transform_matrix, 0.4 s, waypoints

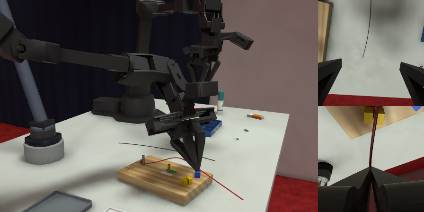R 431 -74 83, 46 -34 -82, 60 80 0, 0. L 380 176 195, -4 -1 -100, 8 100 -1, 66. Camera 556 -617 334, -34 91 -24, 93 35 1
right matrix: -0.661 0.596 0.456 0.431 0.490 0.803 -0.341 -0.074 -0.569 -0.002 -0.822 0.083; gripper: 0.000
left matrix: -0.996 0.082 -0.042 0.380 0.082 0.997 -0.008 0.176 0.042 -0.011 -0.999 0.195; gripper: 0.066

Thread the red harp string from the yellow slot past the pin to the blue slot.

right matrix: -0.695 0.489 0.528 0.431 0.389 0.872 -0.296 -0.079 -0.605 0.000 -0.796 0.091
left matrix: -0.996 0.081 -0.042 0.380 0.082 0.997 -0.008 0.176 0.041 -0.012 -0.999 0.194
